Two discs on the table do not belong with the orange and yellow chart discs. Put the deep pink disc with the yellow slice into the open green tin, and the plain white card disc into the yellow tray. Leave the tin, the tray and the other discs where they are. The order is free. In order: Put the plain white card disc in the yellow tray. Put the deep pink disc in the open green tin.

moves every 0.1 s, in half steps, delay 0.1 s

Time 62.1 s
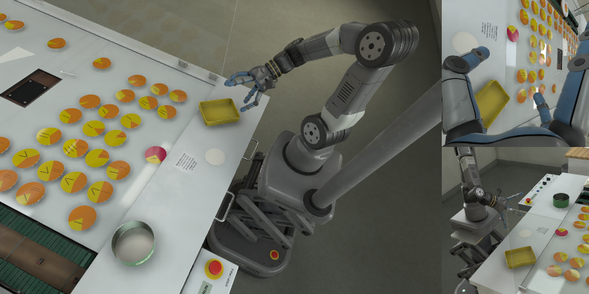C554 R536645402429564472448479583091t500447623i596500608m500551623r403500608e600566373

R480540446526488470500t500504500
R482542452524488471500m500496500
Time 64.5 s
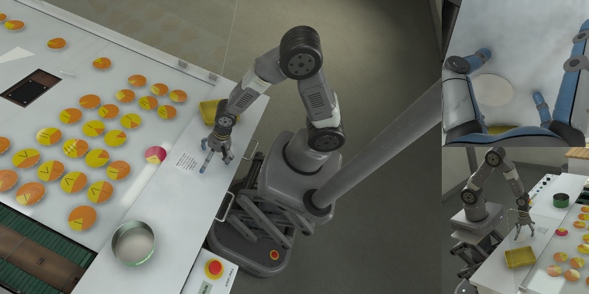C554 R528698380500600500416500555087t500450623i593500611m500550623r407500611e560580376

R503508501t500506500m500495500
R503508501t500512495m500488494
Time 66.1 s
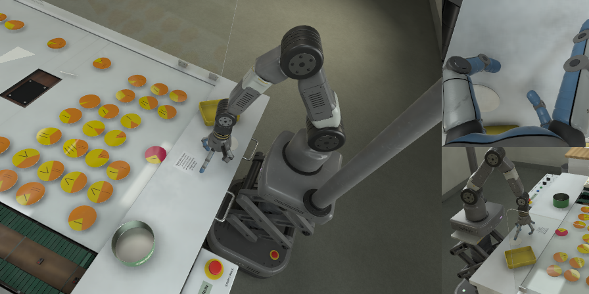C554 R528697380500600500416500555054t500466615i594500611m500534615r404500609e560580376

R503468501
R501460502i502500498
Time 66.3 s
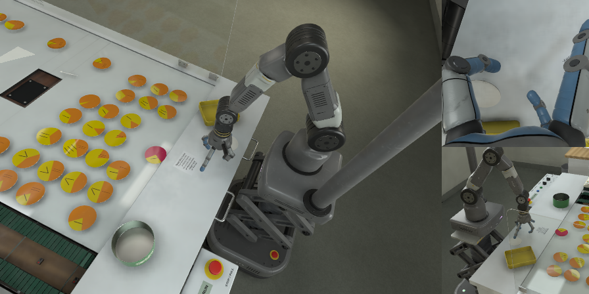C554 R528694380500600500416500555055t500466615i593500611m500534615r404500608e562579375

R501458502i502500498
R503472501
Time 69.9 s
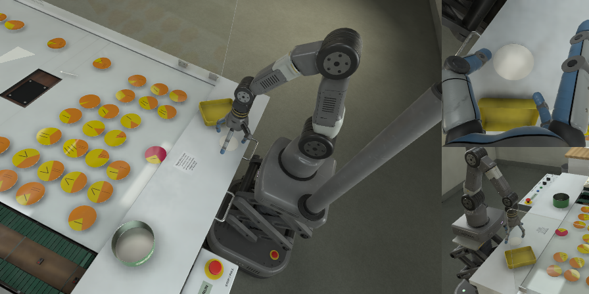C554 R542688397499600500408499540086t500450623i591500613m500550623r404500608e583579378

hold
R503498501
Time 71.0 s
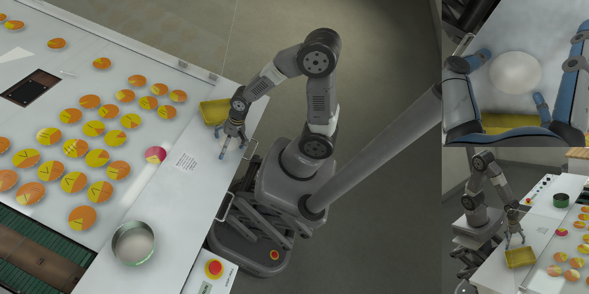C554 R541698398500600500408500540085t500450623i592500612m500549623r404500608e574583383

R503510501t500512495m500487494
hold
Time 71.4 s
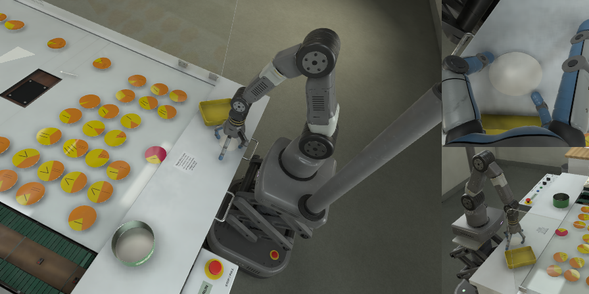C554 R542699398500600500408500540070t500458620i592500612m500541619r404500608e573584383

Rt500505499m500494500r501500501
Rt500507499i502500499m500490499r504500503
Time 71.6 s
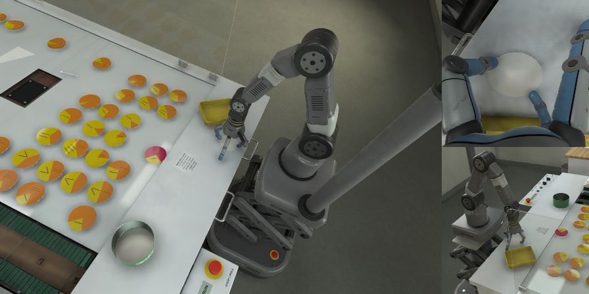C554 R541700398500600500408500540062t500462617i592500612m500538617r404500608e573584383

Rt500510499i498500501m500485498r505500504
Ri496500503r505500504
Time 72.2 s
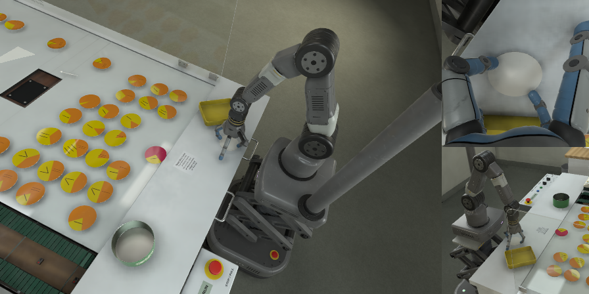C554 R542699398500600500408500540062t500462618i588500615m500538618r411500614e573583383

R501472502i495500503r506500504
R500468500i495500503r506500503
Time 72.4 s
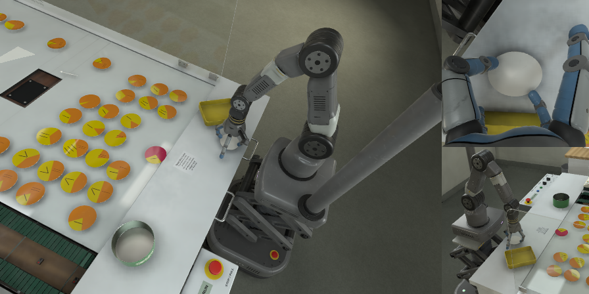C554 R542697398500600500408500540062t500462618i585500617m500538618r414500616e575582382

R502462499i498500501r506500503
R501458502i498500501r506500503
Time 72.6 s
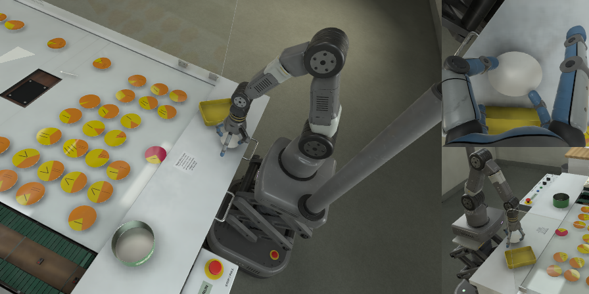C554 R542693398500600500408500540062t500462618i582500619m500538618r417500618e578581381

R501468502
Ri498500501r504500502
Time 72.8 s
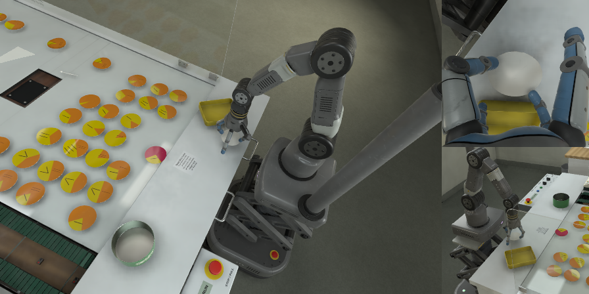C554 R542689398500600500408500540062t500462618i581500620m500538618r421500620e581580379

hold
hold
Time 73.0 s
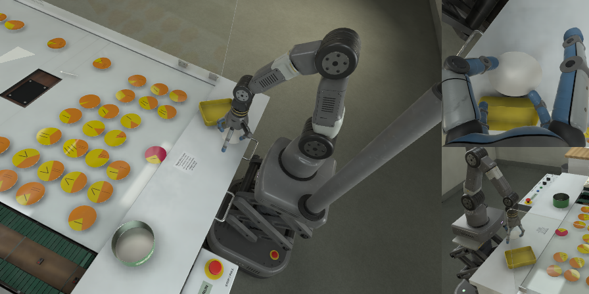C554 R542687398500600500408500540062t500462618i580500620m500538618r423500621e583579379

R500488507504496507500
R499476513512492514500
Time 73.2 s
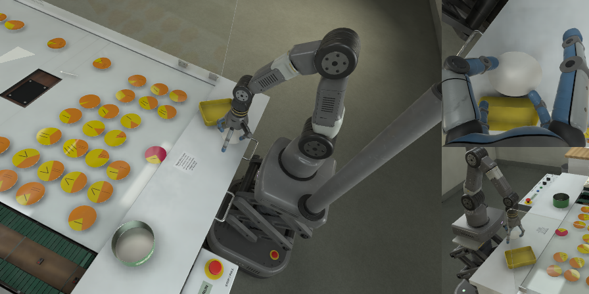C554 R542687398500600500408500540062t500462618i580500620m500538618r424500621e582579379

R498466518516488520500i498500501
R495458525519482524500
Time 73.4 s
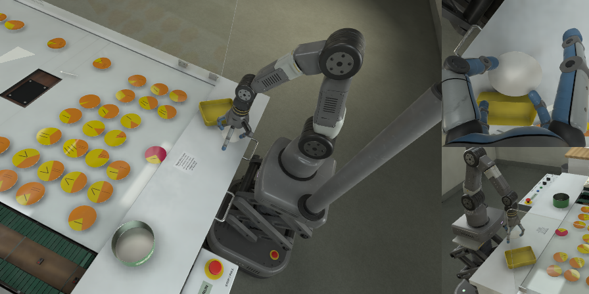C554 R541685399495600504407494537062t500462618i580500620m500538618r424500622e586578377

R493454536521478524500
R490456546525474522500
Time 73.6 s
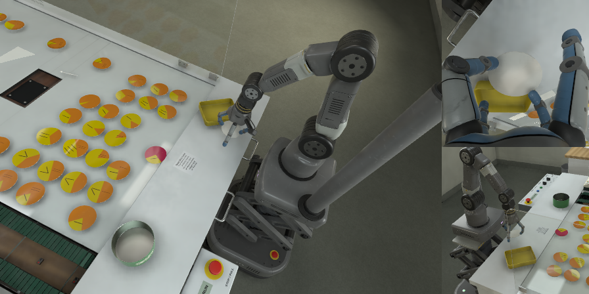C554 R540681402486598510406483530062t500462618i579500621m500538618r424500622e592577375

R486462558526468516500
R481472568523464509500
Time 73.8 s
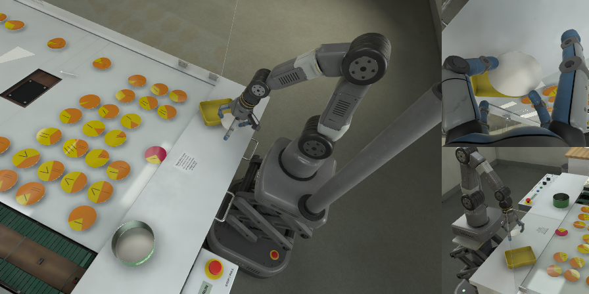C554 R539676407476596517406473519062t500462618i578500621m500538618r424500622e597576372

R479490575513462494500
R478508578504460481500
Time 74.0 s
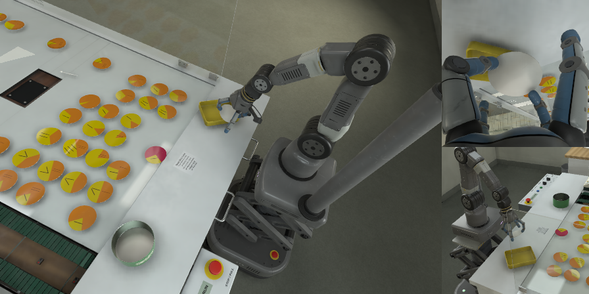C554 R537673414470593522405468503062t500462618i578500621m500538618r424500622e597576373

R481520568494464473500
R486526553487472470500
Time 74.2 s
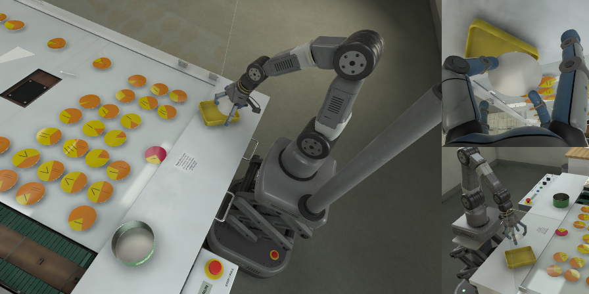C554 R534673422473594519404475489062t500462618i578500621m500538618r424500622e591577378

R489530541487478470500
R491530533485482471500
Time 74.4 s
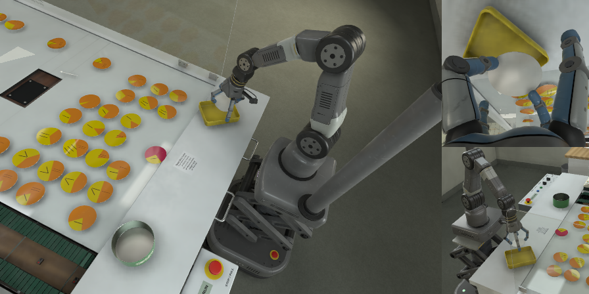C554 R532676428482598512403485479062t500462618i578500621m500538618r424500622e584580386

R494524523487486477500
R496518515489490483500
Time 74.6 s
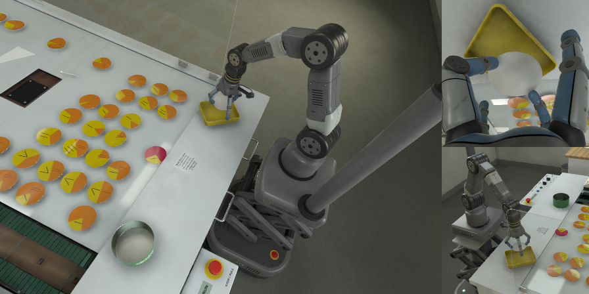C554 R531680432493600505404495472062t500462618i578500621m500538618r424500622e577584392

R500508507
hold
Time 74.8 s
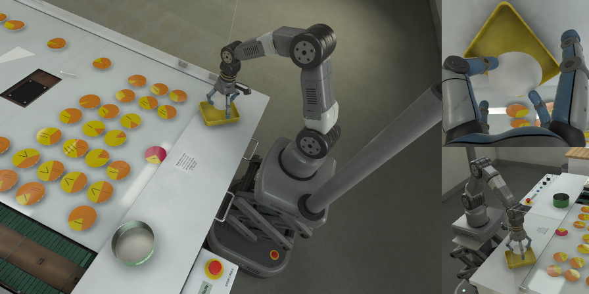C554 R531682434499600501405500469062t500462618i578500621m500538618r424500622e573587395

hold
hold
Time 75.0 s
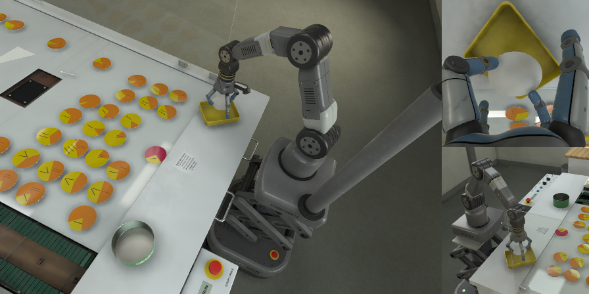C554 R531683434500600500405500468062t500462618i578500621m500538618r424500622e573588396

R503516501
R503532501500502500500
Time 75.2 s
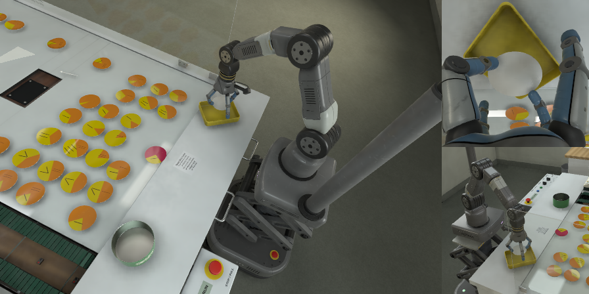C554 R531683434500600500405500468062t500462618i578500621m500538618r424500622e573588396

R503542501
R503544501500502500500
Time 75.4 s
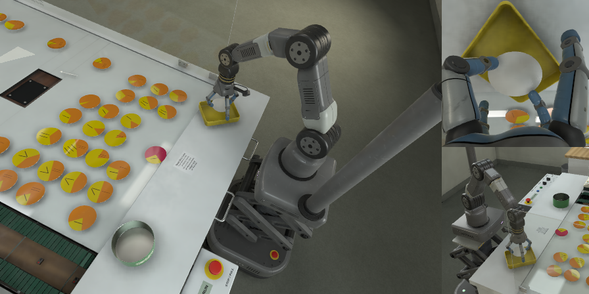C554 R531686434500600500405500469062t500462618i578500621m500538618r424500622e572589397

R503538501
R502528499
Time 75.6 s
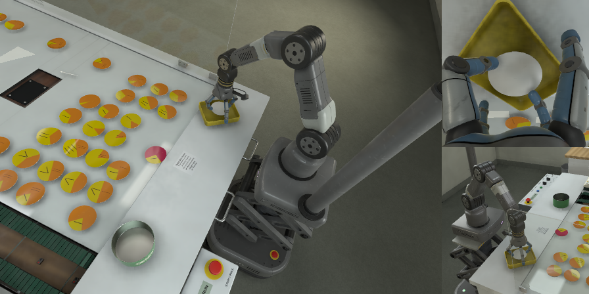C554 R531692434501600500405501469062t500462618i578500621m500538618r424500622e570591399

R502520499
R503514498
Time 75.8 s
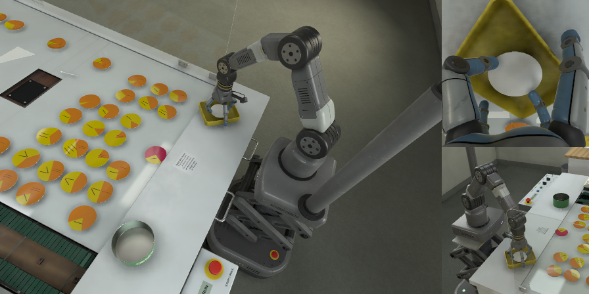C554 R531695434500600500405500470062t500462618i578500621m500538618r424500622e568592400

R503506501
hold
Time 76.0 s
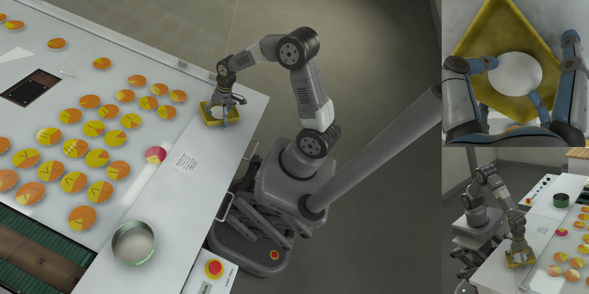C554 R531697434500600500405501470062t500462618i578500621m500538618r424500622e568593400

hold
hold
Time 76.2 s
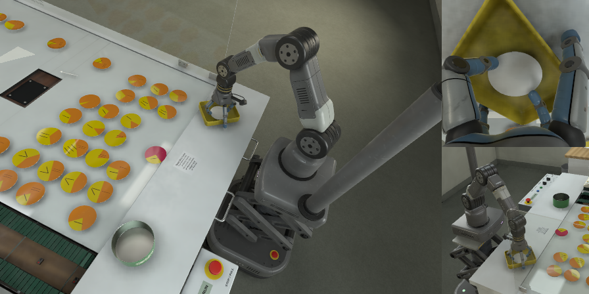C554 R531697434500600500405500470062t500462618i578500621m500538618r424500622e568593401

R502500499t500506498m500492498
R502502499t500500501m500499500
Rt500498502m500502502
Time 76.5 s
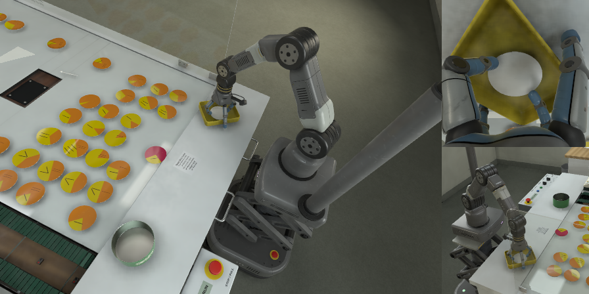C554 R531697434500600500405500470062t500462618i578500621m500538618r424500622e568593401

Rt500495505m500505505
Rt500496504i502500499r497500499
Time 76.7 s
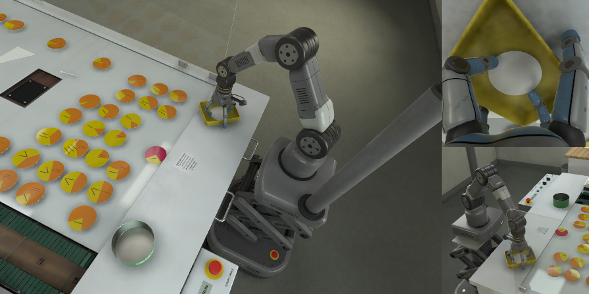C554 R531698434500600500405500470064t500461620i578500621m500538619r424500622e567594401

Ri510500494r490500495
R503492501r489500494
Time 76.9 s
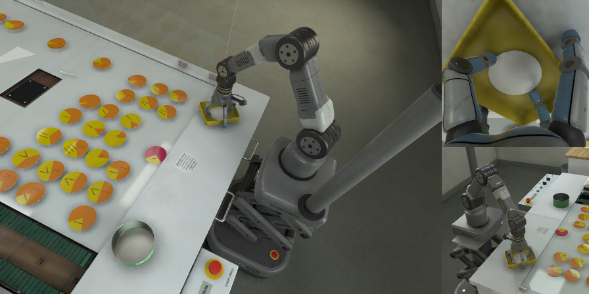C554 R531697434500600500405500470068t500458623i579500621m500540622r423500621e568593401

R502484499m500503501r491500495
R500472500i506500496r493500495
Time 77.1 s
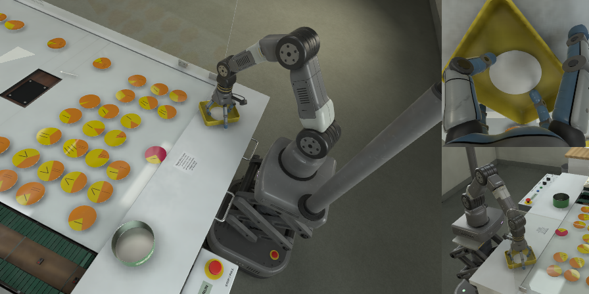C554 R531697434500600500405500470071t500458623i586500617m500542623r416500617e568593401

R501458502i507500495r492500495
R503444501i507500494r493500494
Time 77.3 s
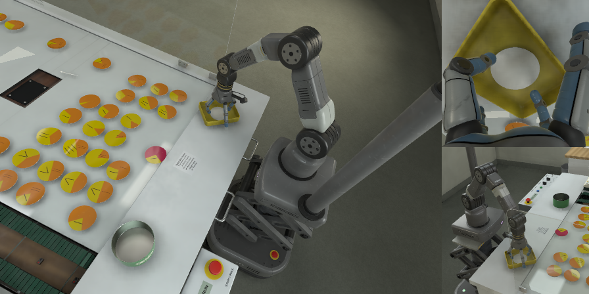C554 R531693434500600500405500470071t500458623i589500615m500542623r412500615e569592400

R503436501i506500495r494500495
R502458499r496500496
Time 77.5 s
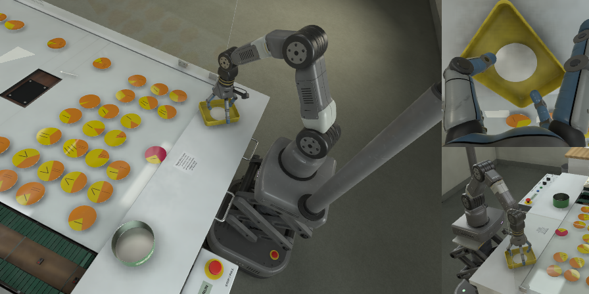C554 R531687434500600500405500470071t500458623i593500612m500542623r408500612e571590398

R502484499
Ri503500497r498500499
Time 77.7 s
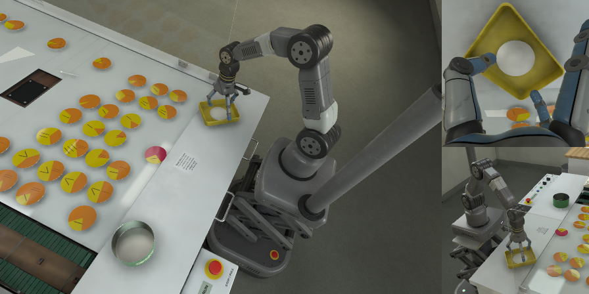C554 R531683434500600500405500470071t500458623i594500611m500542623r406500610e573588396

Rr499500500
hold
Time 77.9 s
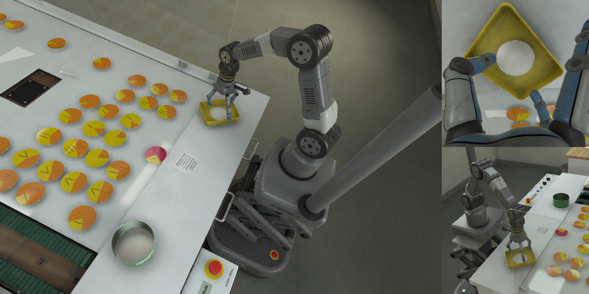C554 R531683434500600500405500470071t500458623i594500610m500542623r404500608e573588396

Rt500496501i503500497m500504501
Rt500486503m500514503
